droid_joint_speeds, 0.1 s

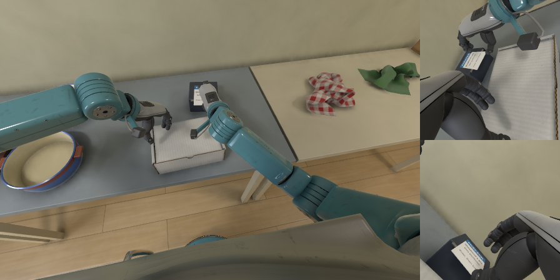R joints 28 11 -40 98 -30 -52 48, 595 -78 121, 60 -2 -80, 80 10 60, 40, tips 15 19 124, 22 75 125, 4 75 125. L joints 77 39 -84 110 57 -63 35, 472 89 131, -8 7 -99, -76 64 11, 55, tips 14 -12 125, 21 -82 126, 5 -82 125. Torso joints 329. Base. Camera 130 -12 572, 54 -10 -83, -17 -98 0

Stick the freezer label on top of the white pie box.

[0.06, -0.27, -0.27, -0.33, -0.88, -0.47, 0.96, 0.58, 0.000, 0.000, 0.000, 0.000, 0.000, 0.000, 0.000, 0.000, 0.000, 0.07, 0.19, 0.00, -0.29, 0.72, 0.37, -1.33, 0.43, 0.000, 0.000, 0.000, 0.000, 0.000, 0.000, 0.000, 0.000, 0.000, 0.004, 0.000, 0.000, 0.00]
